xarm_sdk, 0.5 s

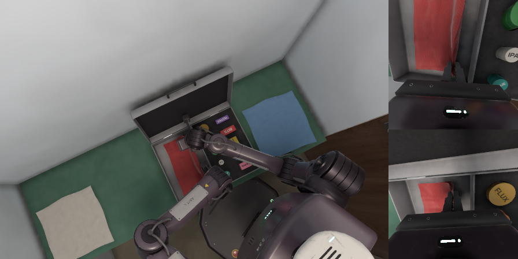R 488 -111 830, 22 4 -98, -45 -88 -14, 2. L 319 -24 831, 22 4 -98, -45 -88 -14, 8. Base. Camera 356 16 2110, 11 -14 -98, -80 -60 0
right.set_servo_cartesian([488.5, -110.6, 829.8, -172.0, -10.0, -28.2])
right.set_gripper_position(15)
left.set_servo_cartesian([319.2, -24.2, 830.9, -172.0, -9.9, -28.7])
left.set_gripper_position(61)
base.move(0.0, 0.0, 0.0)

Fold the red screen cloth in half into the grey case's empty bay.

right.set_servo_cartesian([488.9, -110.3, 830.0, -172.0, -9.9, -28.2])
right.set_gripper_position(146)
left.set_servo_cartesian([319.6, -23.9, 830.3, -172.0, -9.9, -28.7])
left.set_gripper_position(167)
